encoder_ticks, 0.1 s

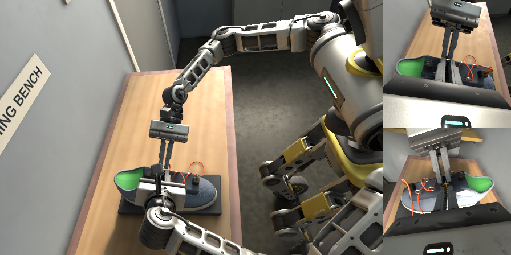R joints 77 27 -85 82 -64 30 -63, 553 66 144, 25 87 -43, 94 -11 32, 5. L joints 60 35 -44 76 -75 75 -79, 552 100 153, 9 -83 -54, -94 11 -33, 9. Torso joints 372. Base. Camera 412 414 740, 7 -62 -78, -99 5 -13
2929,2351,1086,2975,1322,2393,1332,5,2725,2441,1547,2910,1196,2901,1144,9,372,0,0,2048

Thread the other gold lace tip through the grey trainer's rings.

2929,2352,1086,2976,1322,2393,1331,0,2726,2441,1547,2910,1196,2901,1144,0,372,0,0,2048
